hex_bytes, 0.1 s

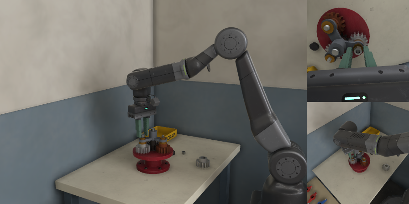R -45 392 1219, 0 100 0, -74 1 -68, 26. Base. Camera 1347, 0 21 98, 100 1 0

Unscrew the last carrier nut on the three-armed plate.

800800800807806A8FC35800800800
